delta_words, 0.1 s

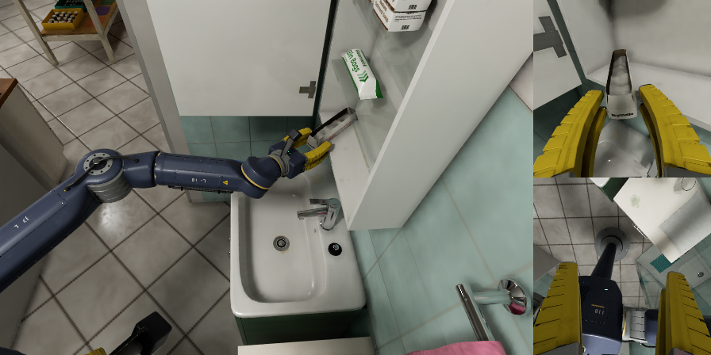R -162 430 -13, 0 100 0, 66 0 -75, 110. L 146 631 610, 72 18 67, 68 0 -73, 50. Camera 1851, 0 79 61, 100 0 0

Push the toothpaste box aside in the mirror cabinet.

R right 0 L up 1 tipaway 0 open 4
